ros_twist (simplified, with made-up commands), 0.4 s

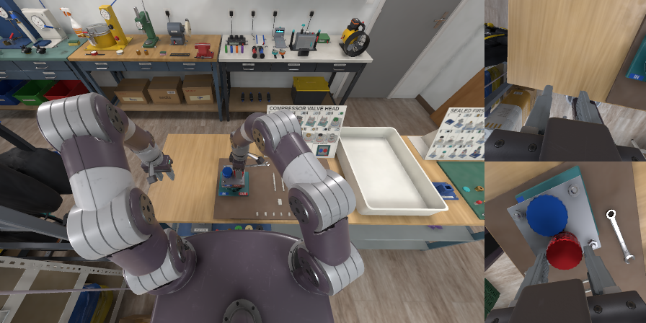R 457 9 151, -1 0 -100, 98 -21 -1, 54. L 388 320 216, 2 0 -100, 4 -100 0, 37. Base. Head 0 55. Camera 15 2 861, 57 0 -82, 0 -100 0

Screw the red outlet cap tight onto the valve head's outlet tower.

right_twist: {linear: {x: 0.017, y: 0.003, z: 0.000}, angular: {x: 0.02, y: 0.02, z: 1.83}}
right_gripper: {position: 0.054}
left_twist: {linear: {x: 0.000, y: 0.000, z: 0.000}, angular: {x: 0.00, y: 0.00, z: 0.00}}
left_gripper: {position: 0.037}
cmd_vel: {linear: {x: 0.000, y: 0.000}, angular: {z: 0.000}}
head: {pan: 0.00, tilt: 0.00}
